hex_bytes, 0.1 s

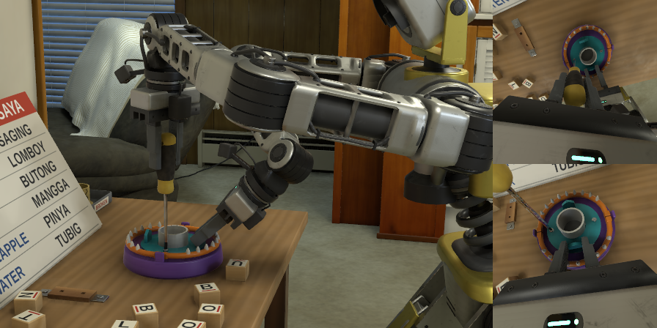R -74 470 1333, -72 68 14, 20 0 98, 26. L -132 326 1298, -3 100 3, 68 0 73, 31. Base. Camera 522, 0 25 97, 100 -1 0

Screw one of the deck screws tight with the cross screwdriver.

800800800800800800DA28018028008247F258DCD6800800800
